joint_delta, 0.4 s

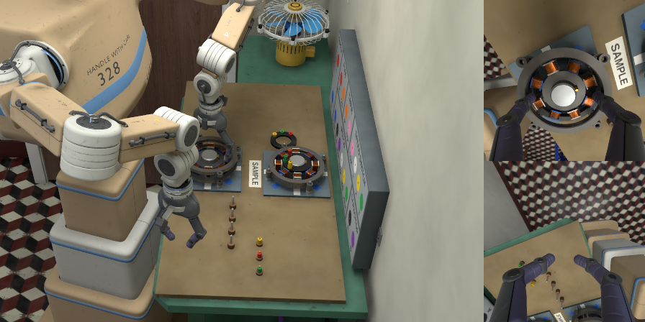R joints 105 38 -118 117 -68 2 -6, 342 -272 986, 0 0 -100, -99 14 0, 30, tips 0 -23 146, 0 23 146. L joints 86 9 -114 111 -68 -12 4, 275 116 902, -1 -1 -100, 99 -11 -1, 93, tips 0 54 147, 0 -55 150. Torso joints 605. Base. Camera 713 -1142 2049, -20 72 -66, 96 29 3

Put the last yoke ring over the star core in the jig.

R500500500500500500500501t500499500i500501500 L484501491480513493474533t500542483i500446471
